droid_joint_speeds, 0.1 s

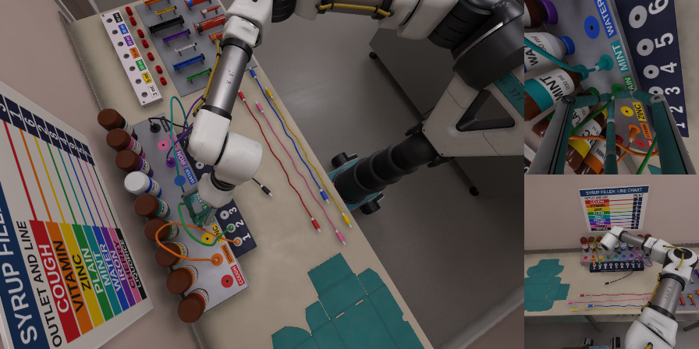R joints 90 41 -96 87 -113 59 105, 714 -136 91, 52 8 -85, -55 79 -26, 5, tips 0 -6 198, 14 8 199, -4 1 198. Torso joints 391. Base. Camera 624 -16 784, -18 -20 -96, -88 48 7

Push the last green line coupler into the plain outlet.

[0.00, 0.00, 0.00, 0.02, -0.01, 0.01, 0.01, 0.87, 0.000, 0.000, 0.000, 0.000, 0.000, 0.000, 0.000, 0.000, 0.000, 0.001, 0.000, 0.000, 0.00]
